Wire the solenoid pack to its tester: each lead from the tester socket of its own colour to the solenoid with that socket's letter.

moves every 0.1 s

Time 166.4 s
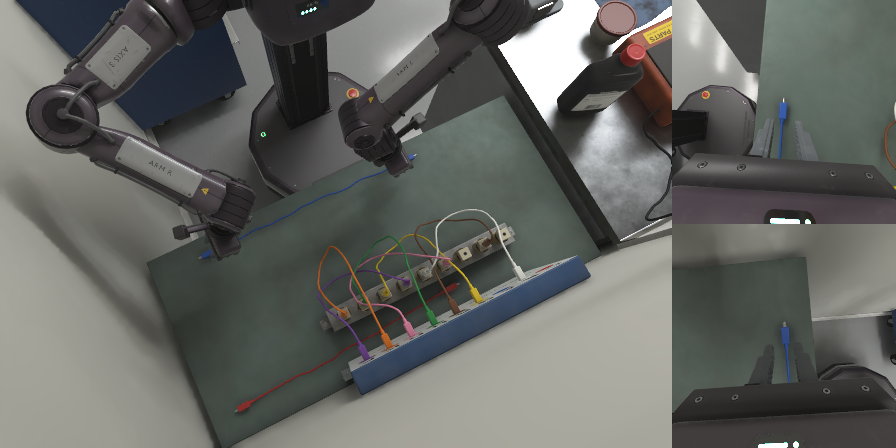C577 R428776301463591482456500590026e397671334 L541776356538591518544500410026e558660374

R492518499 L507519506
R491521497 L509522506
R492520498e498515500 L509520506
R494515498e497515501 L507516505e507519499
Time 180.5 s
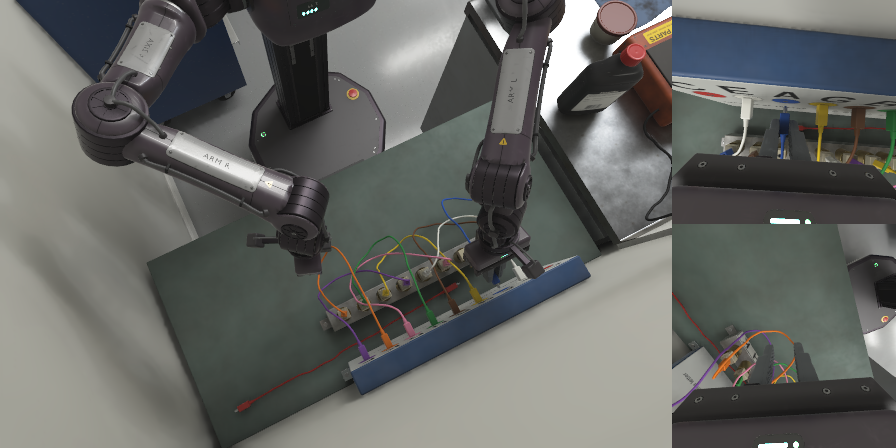C577 R486746293500600500490500599026e423656326 L579744280519591463410501456012e575664380

R500499501 L503499495
L503499496
L503499497
hold
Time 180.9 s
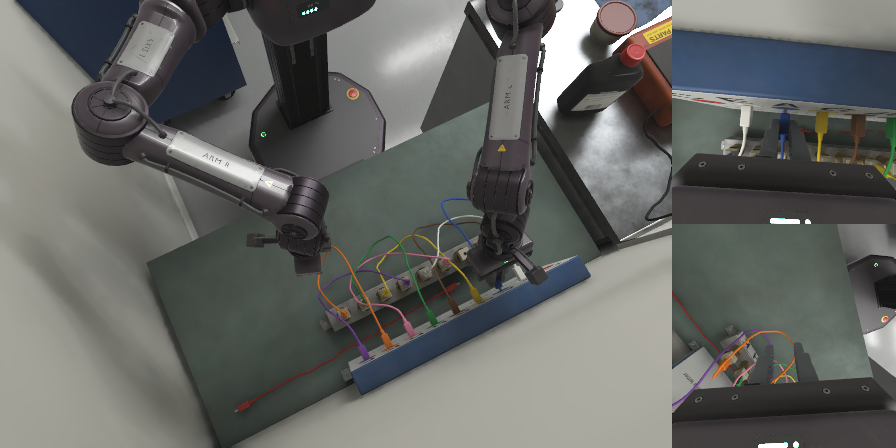C577 R486746293500600500490500599026e423656326 L580744278519591464410501456012e572666378

hold
hold
L504500494
L506500490
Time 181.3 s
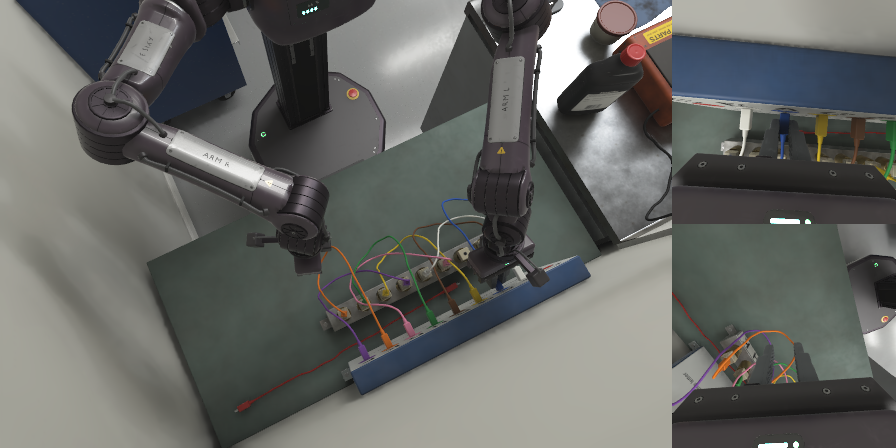C577 R486746293500600500489500599026e423656326 L580744277518591464410501456012e570667377

L506500490499500500500
L506500489
hold
L506500490
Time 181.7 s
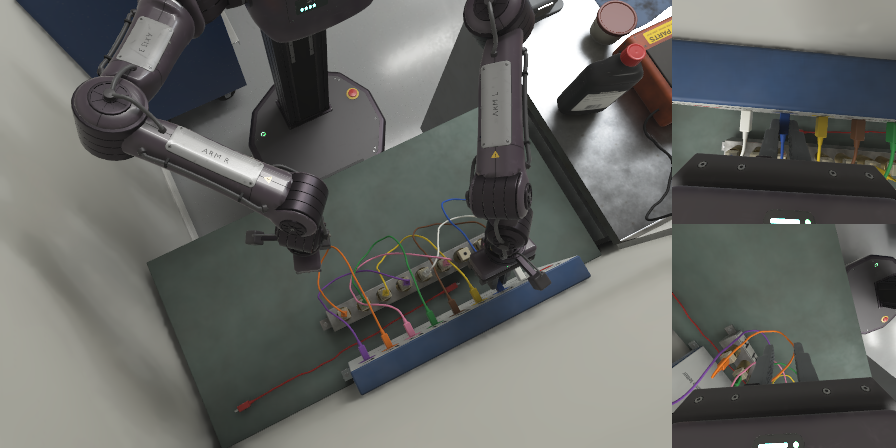C577 R486745294500600500489500599026e423656326 L580744277518592465410501456012e565670374

L504501494
L502500497
L501500499
L500500500
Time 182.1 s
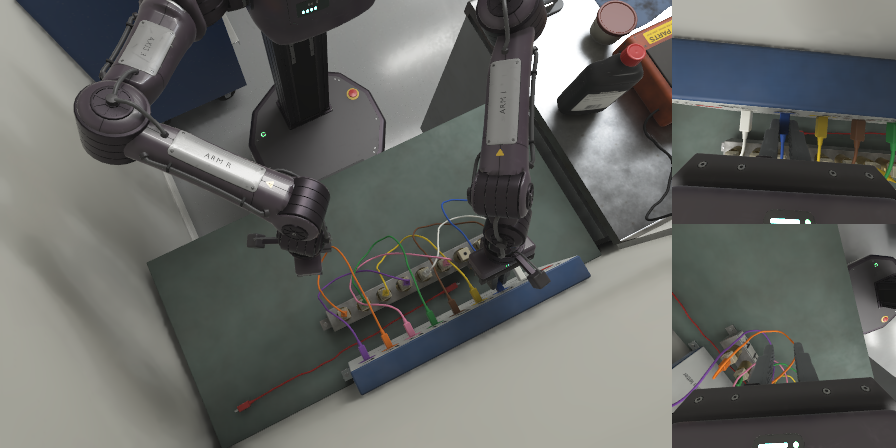C577 R487746293500600500490500599026e423656325 L580744277519591464410501456012e569668376

L499500501
L499500502
hold
hold
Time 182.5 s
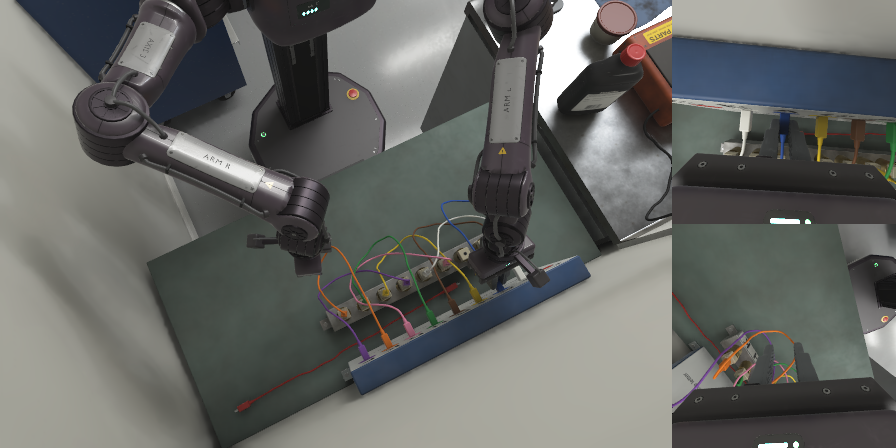C577 R486746293500600500490500599026e423656326 L580744277519591463410501456012e571667377

L499500502500500500514
hold
hold
hold
